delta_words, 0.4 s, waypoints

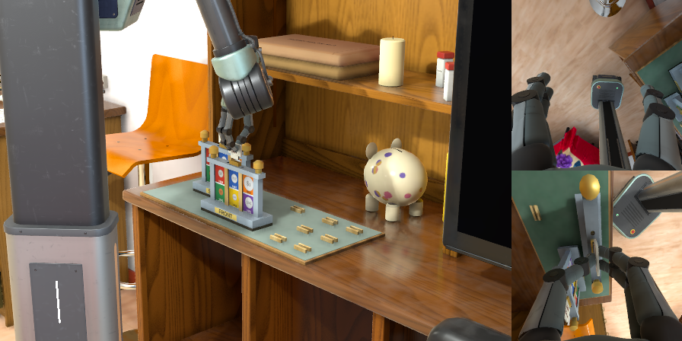R -51 543 2006, -8 99 -7, -76 -10 -64, 0, tips 0 -7 144, 12 7 146, -12 7 146. L -498 457 2286, 0 100 0, 100 0 -7, 126, tips 0 75 145, 12 -74 147, -12 -74 147. Base. Camera 741, 0 29 96, 100 0 0

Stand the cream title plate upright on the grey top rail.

R right 1 down 2 tipaway 0t500527483i500476487m500477487 L right 0 B500500500
